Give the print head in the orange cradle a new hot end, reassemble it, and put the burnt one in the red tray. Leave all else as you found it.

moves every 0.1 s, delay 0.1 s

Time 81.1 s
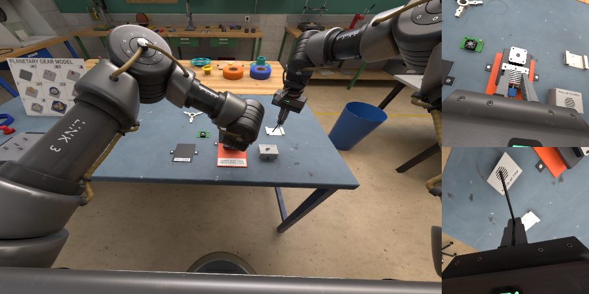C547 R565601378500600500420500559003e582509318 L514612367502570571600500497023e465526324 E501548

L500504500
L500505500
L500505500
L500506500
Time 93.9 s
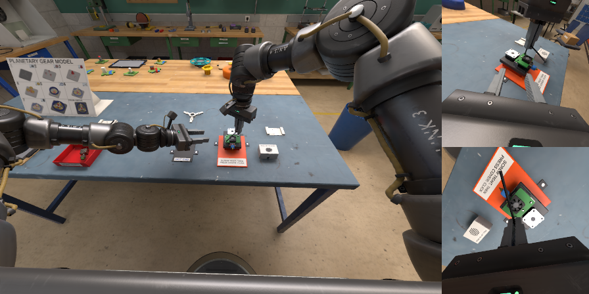C547 R520607371500600500420500559003e555514321 L486606364584534542545500411042e377553310 E501548

R500503500
R500504500
hold
hold
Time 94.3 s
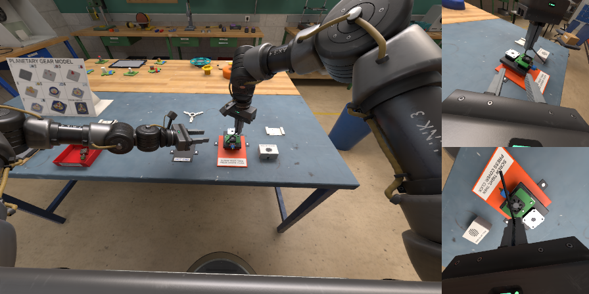C547 R520608371500600500420500559003e555515321 L486606364584534542545500411042e377553310 E501548

hold
hold
R500501500500518500500
R500501501500537500500
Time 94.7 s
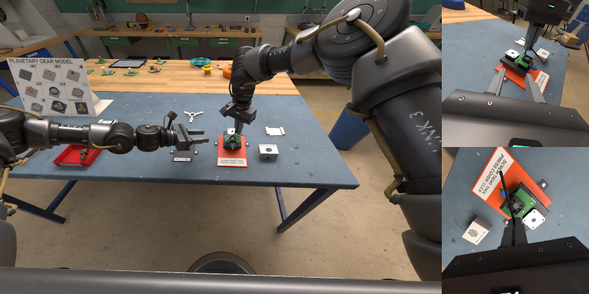C547 R520609371500600500420500559003e555515321 L486606364584534542545500411042e377553310 E501548

R499501501499551500500
R500501502499558500500
R500501502500562500500
R501501502500562500500
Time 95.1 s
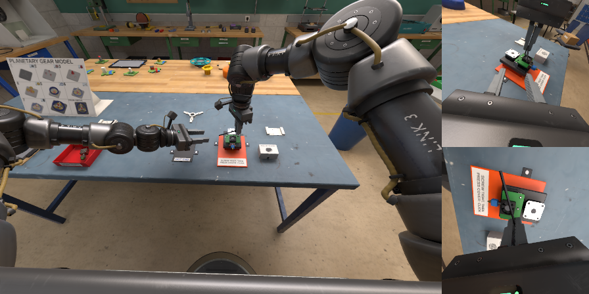C547 R519609372500600499472501596003e556519323 L486606364584534542545500411042e377553310 E501548

R501501502500562500500
R501501502500562500500
R502501501500562499500e501506502
R502501501500562500500e501502501
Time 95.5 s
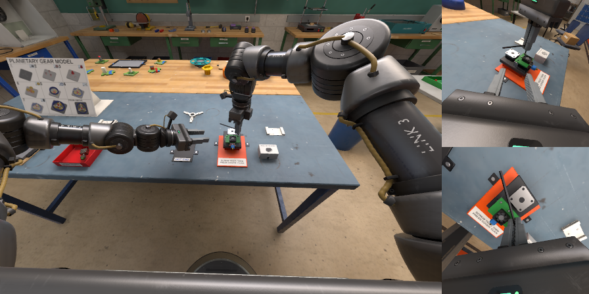C547 R520609373500600500556500583003e558525325 L486606364584534542545500411042e377553310 E501548

R502501500500561499500e501500500
R502501500500561499500e501501500
R503501500500562499500e500500500
R503501499500562500500e502499500
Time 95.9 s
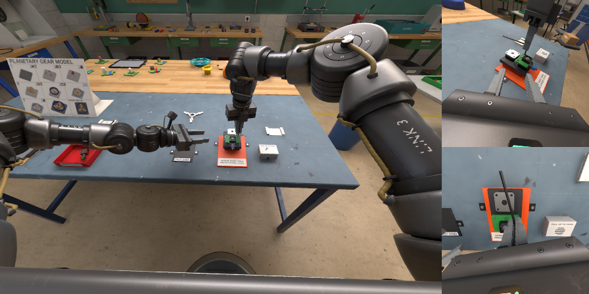C547 R520609373500600500599500510003e558526325 L486607364584534542545500411042e377553310 E501548

R502501499500561500500e502499500
R502501499500562500500e502499500
R502501498500562500500e501500501
R501501498500562499500e501501500
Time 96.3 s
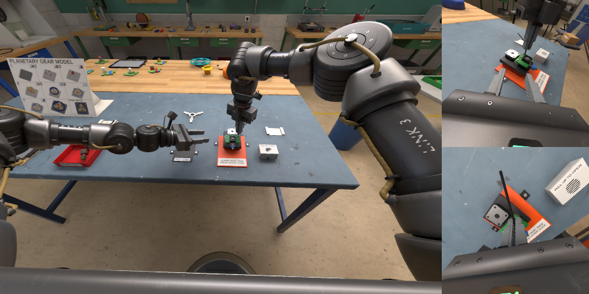C547 R521609373500600500571500430003e559525325 L486606364584534542545500411042e377553310 E501548

R501501498499562500500e500499500
R501501498499561500500e501501500
R500501498500562500500e501502501
R500501498500562500500e499500501
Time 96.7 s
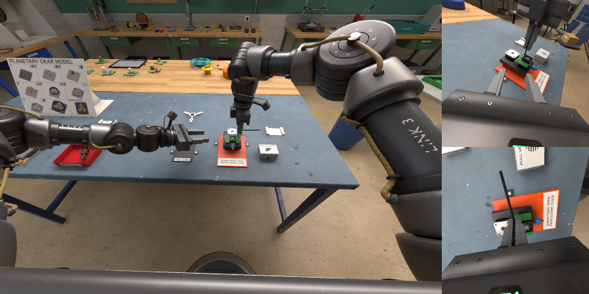C547 R521609372500600500492500400003e560525325 L486606364584534542545500411042e377553310 E501548

R499501498500562500500e500499500
R499501499500559500500e499500500
R499501499500547500500e499500500
R500500499500532500500
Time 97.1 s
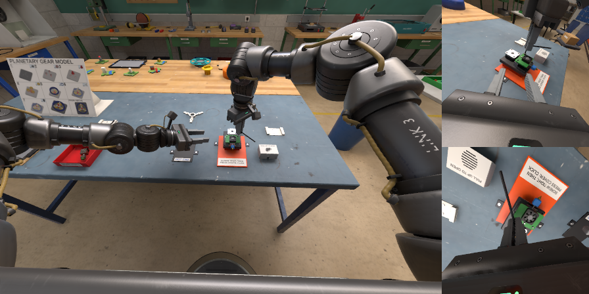C547 R521609371500600500418500442003e560525325 L486606364584534542545500411042e377553310 E501548

R500498500500516500500
R500495500499503500500
R501494500500486500500
R501495500501470500500
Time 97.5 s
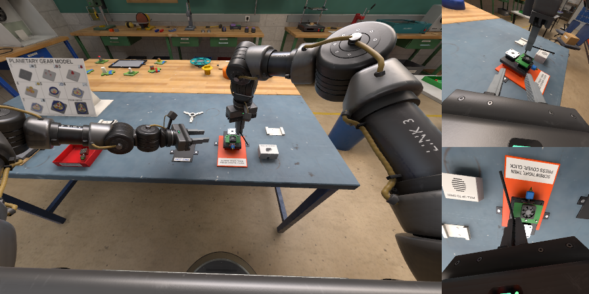C547 R521609371500600499405500468003e560525325 L486606364584534542545500411042e377553310 E501548

R501498500500455500500
R501500501500444500500
R501500502500439500500
R501500502500438500500
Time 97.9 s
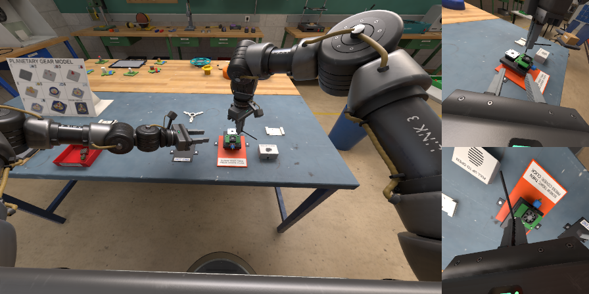C547 R521608372500600500439500421003e559522324 L486606364584534542545500411042e377553310 E501548

R501500501500437500500e496494498
R500500501500437500500e498498499
R500501502500437500500e498500500
R499500502500438500500e497501500
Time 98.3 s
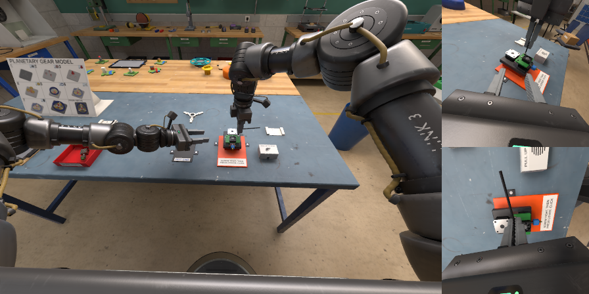C547 R521608372500600500523500403003e558519323 L486606364584534542545500411042e377553310 E501548

R499500502500438500500e498501500
R498500501500437500500e498501500
R498500500500438500500e498501500
R498500499500438500500e498501500
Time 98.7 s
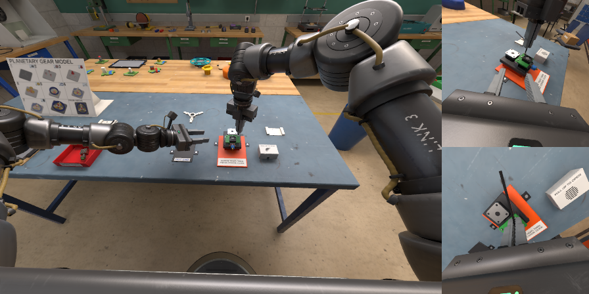C547 R521608373500600500590500457003e557519323 L486606364584534542545500411042e377553310 E501548

R498500500500437500500e499501500
R498500500500437500500e498499500
R499500499500438500500e499498499
R499500498500438500500e500498499
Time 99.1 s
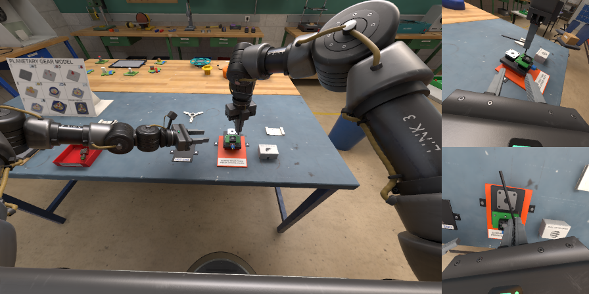C547 R520608373500600500590500543003e556520323 L486606364584534542545500411042e377553310 E501548

R499500498499438500500e500499499
R499500498499437500500e501500500
R500500498500438500500e502499500
R501500498500438501500e503499500
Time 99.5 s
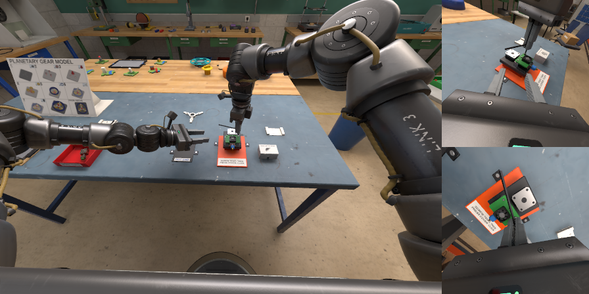C547 R519608372500600500524500597003e555519323 L486606364584534542545500411042e377553310 E501548

R501500498500438501500e502499500
R501500499500440500500
R501500499500453500500
R500500499500467500500
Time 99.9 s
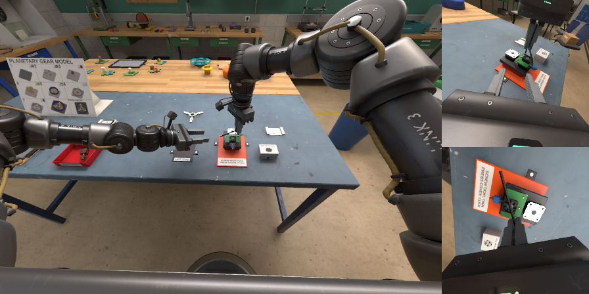C547 R520608372500600500441500581003e556518322 L486606364584534542545500411042e377553310 E501548

R500502499500483500500
R501504499
R500503500500499500500
hold
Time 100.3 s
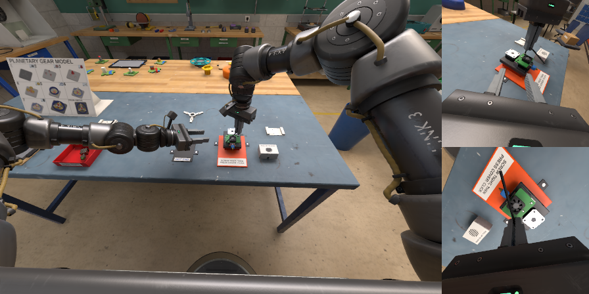C547 R520609371500600500420500559003e556516322 L486606364584534542545500411042e377553310 E501548

R500501500
hold
hold
R500501500500518500500
R500501501500538500500
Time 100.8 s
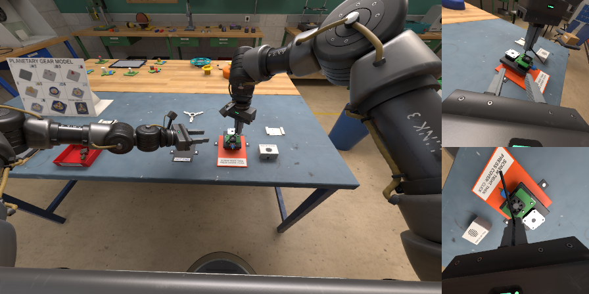C547 R520609371500600500419500559003e555516322 L486606364584534542545500411042e377553310 E501548

R500501501500552500500
R500501502500558500500
R500501502500562500500
R501501502500563500500
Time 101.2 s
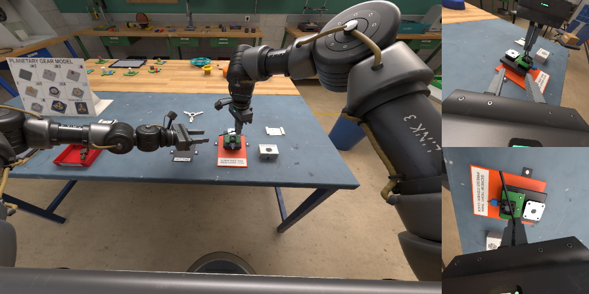C547 R520609372500600500471500596003e557520323 L486606364584534542545500411042e377553310 E501548

R501501502500562500500
R501501501500562500500e503508503
R502501501501562500500e502503502
R502501501500562500500e501502501
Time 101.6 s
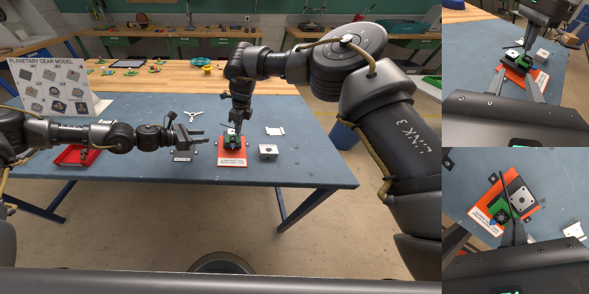C547 R520609373500600499556500583003e557526325 L486606364584534542545500411042e377553310 E501548

R502501501500562500500e500501500
R503501500500562499500e500500500
R503501500500561499500e501500500
R503501499500562500500e502500501
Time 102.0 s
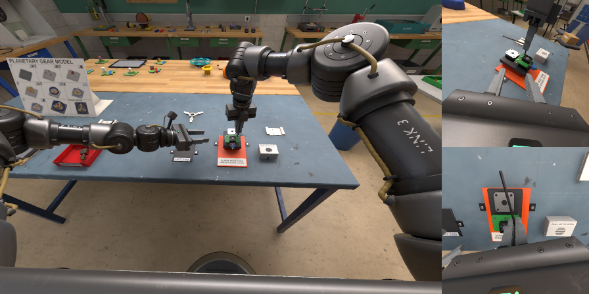C547 R520609373500600500600500510003e558526325 L486606364584534542545500411042e377553310 E501548

R502501499500562500500e502500500
R502501499500562500500e501499500
R502501498499561500500e501499500
R501501498499561499500e500501500
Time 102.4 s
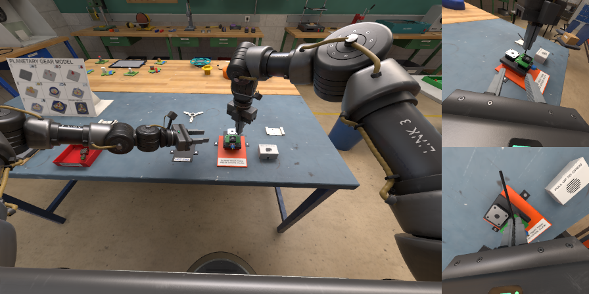C547 R521609373500600500571500429003e559526326 L486606364584534542545500411042e377553310 E501548

R501501498499561499500e500501500
R501501498500562500500e501501501
R500501498500562500500e502499500
R500501498500562500500e501497499
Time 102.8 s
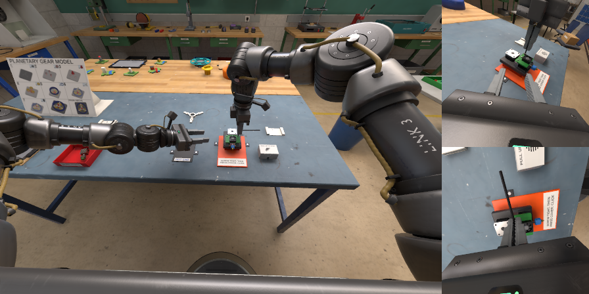C547 R521609372500600500491500400003e560526326 L486606364584534542545500411042e377553310 E501548

R499501498500562500500e499499500
R499501499500559500500e499500500
R499501499499547500500
R500500499499532500500
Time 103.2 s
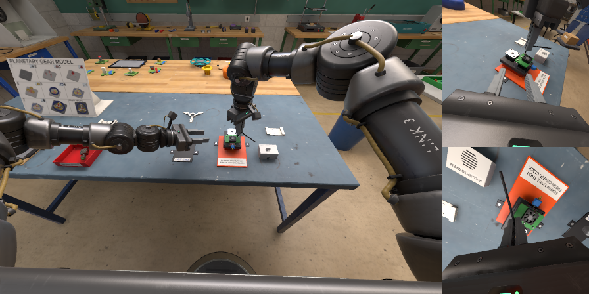C547 R521609371500600500419500442003e560525325 L486606364584534542545500411042e377553310 E501548

R500497500500517500500e499497499
R501495500500504500500
R501494500500486500500
R501495500501470500500
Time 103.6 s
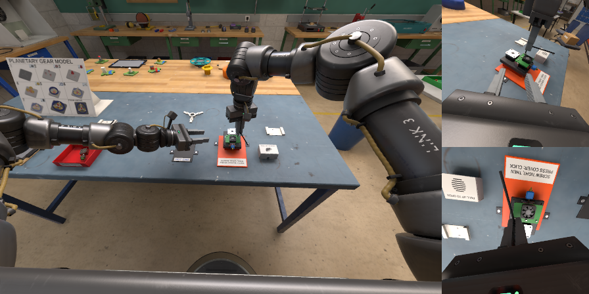C547 R521609371500600499405500468003e560525325 L486606364584534542545500411042e377553310 E501548

R501499501500454500500
R501500502500444500500
R501500501500439500500
R501500501500438500500
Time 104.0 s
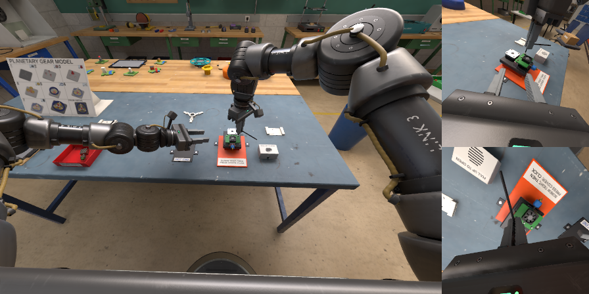C547 R521608372500600500439500421003e559521324 L486606364584534542545500411042e377553310 E501548

R501499501500438500500e497495498
R500500502500437500500e499501500
R499500502500437501500e499502501
R499500502500438500500e498501500
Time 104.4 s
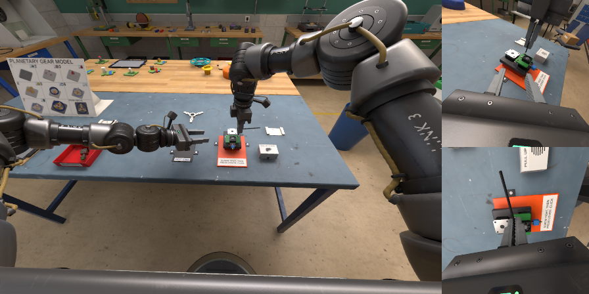C547 R521608372500600500523500403003e558519323 L486606364584534542545500411042e377553310 E501548

R499500501500437500500e498501500
R498500500500438500500e498502501
R498500500500438500500e498502501
R498500501500438500500e498501500
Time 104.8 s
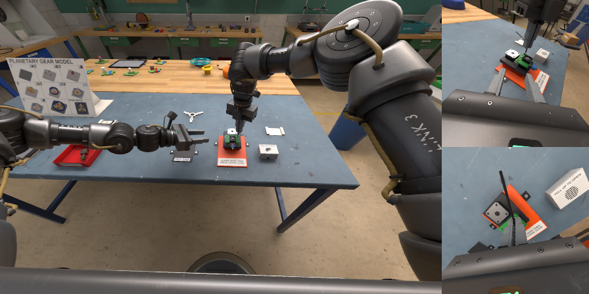C547 R521608373500600500590500457003e557520323 L486606364584534542545500411042e377553310 E501548

R498501500500438500500e498500499
R498500499500437501500e500498499
R499500499500437500500e500500500
R500499499500437500500e500500500
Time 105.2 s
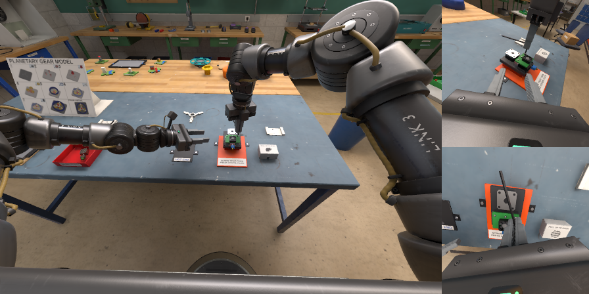C547 R520608373500600500591500542003e556519323 L486606364584534542545500411042e377553310 E501548

R499500498500438500500e500500500
R499500498500438500500e500497499
R500500498500437500500e500497499
R500500498500437500500e501499500
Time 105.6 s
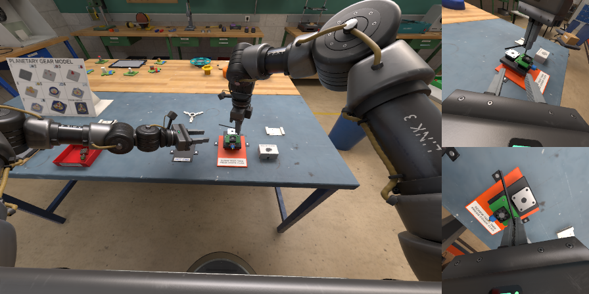C547 R520608372500600500524500597003e556519323 L486606364584534542545500411042e377553310 E501548

R501500498499437500500
R501500498499440500500
R501500498500453500500
R500500499500468501500
